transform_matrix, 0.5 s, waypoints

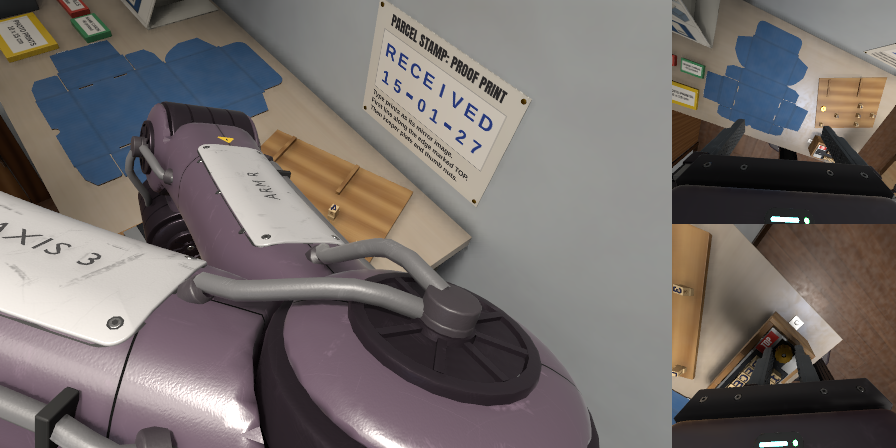R 272 -249 91, 0 0 -100, -81 -59 0, 31. L 571 152 396, 0 0 -100, 9 -100 0, 110. Base. Camera 145 -501 635, 51 34 -79, 64 -76 8
right matrix: 0.590 -0.807 0.003 0.272 -0.807 -0.590 0.000 -0.249 0.001 -0.002 -1.000 0.091; gripper: 0.031
left matrix: 0.996 0.089 -0.004 0.571 0.089 -0.996 0.003 0.152 -0.004 -0.003 -1.000 0.396; gripper: 0.110
base: 0.000 0.000 0.000

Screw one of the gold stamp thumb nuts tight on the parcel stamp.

right matrix: 0.586 -0.810 0.002 0.272 -0.810 -0.586 0.000 -0.249 0.001 -0.002 -1.000 0.091; gripper: 0.000
left matrix: 0.996 0.089 -0.004 0.571 0.089 -0.996 0.003 0.153 -0.004 -0.003 -1.000 0.396
